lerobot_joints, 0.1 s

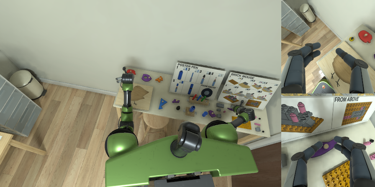R joints 66 29 62 41 -80 34, 438 -800 805, 41 -55 -73, -54 -79 29, 29, tips 0 -23 146, 12 23 147, -12 23 147. L joints -6 26 102 5 -87 110, 698 220 993, 41 50 -77, 49 -83 -28, 39, tips 0 29 145, 12 -27 146, -12 -27 146. Torso joints 588. Base. Camera -65 183 2176, 46 -8 -88, -10 -99 4
{"right_j1.pos": 66.2, "right_j2.pos": 29.4, "right_j3.pos": 61.7, "right_j4.pos": 40.7, "right_j5.pos": -80.2, "right_j6.pos": 34.3, "right_grip.pos": 23, "right_thumb_x.pos": 0.0, "right_thumb_y.pos": -23.2, "right_thumb_z.pos": 145.7, "right_index_x.pos": 11.5, "right_index_y.pos": 23.2, "right_index_z.pos": 146.8, "right_middle_x.pos": -11.5, "right_middle_y.pos": 23.2, "right_middle_z.pos": 146.8, "left_j1.pos": -6.0, "left_j2.pos": 25.6, "left_j3.pos": 101.6, "left_j4.pos": 5.0, "left_j5.pos": -87.1, "left_j6.pos": 109.8, "left_grip.pos": 31, "left_thumb_x.pos": 0.0, "left_thumb_y.pos": 28.8, "left_thumb_z.pos": 145.1, "left_index_x.pos": 11.5, "left_index_y.pos": -27.5, "left_index_z.pos": 146.4, "left_middle_x.pos": -11.5, "left_middle_y.pos": -27.5, "left_middle_z.pos": 146.4, "t1.pos": 588.1, "forward.pos": 0.0, "left.pos": 0.0, "turn_left.pos": 0.0}

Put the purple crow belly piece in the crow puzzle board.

{"right_j1.pos": 65.8, "right_j2.pos": 29.1, "right_j3.pos": 59.9, "right_j4.pos": 40.8, "right_j5.pos": -78.1, "right_j6.pos": 33.7, "right_grip.pos": 15, "right_thumb_x.pos": 0.0, "right_thumb_y.pos": -17.2, "right_thumb_z.pos": 145.7, "right_index_x.pos": 11.5, "right_index_y.pos": 18.2, "right_index_z.pos": 146.8, "right_middle_x.pos": -11.5, "right_middle_y.pos": 18.2, "right_middle_z.pos": 146.8, "left_j1.pos": -6.0, "left_j2.pos": 25.5, "left_j3.pos": 101.6, "left_j4.pos": 5.0, "left_j5.pos": -87.1, "left_j6.pos": 109.8, "left_grip.pos": 31, "left_thumb_x.pos": 0.0, "left_thumb_y.pos": 29.0, "left_thumb_z.pos": 145.1, "left_index_x.pos": 11.5, "left_index_y.pos": -27.5, "left_index_z.pos": 146.4, "left_middle_x.pos": -11.5, "left_middle_y.pos": -27.5, "left_middle_z.pos": 146.4, "t1.pos": 588.1, "forward.pos": 0.0, "left.pos": 0.0, "turn_left.pos": 0.0}
